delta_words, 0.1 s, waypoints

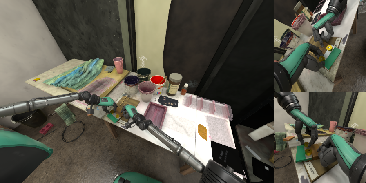R -131 563 385, -67 69 28, -18 -51 84, 0, tips 21 44 80, 17 50 125, 6 44 75, -10 40 66, -22 38 60. L -204 552 387, 1 100 1, -91 1 -41, 16, tips 16 -32 123, 24 -64 125, 7 -63 125, -10 -41 58, -21 -40 53. Base. Camera 596, -3 69 73, 100 4 0

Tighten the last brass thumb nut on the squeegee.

R right 3 down 8 near 1 tipright 1t500500500i499500500m500500500r500500500l500500500 L left 2 down 2 away 2 cw 33 close 14t501481493i498512496m499510496r500499498l500499498 B500501500
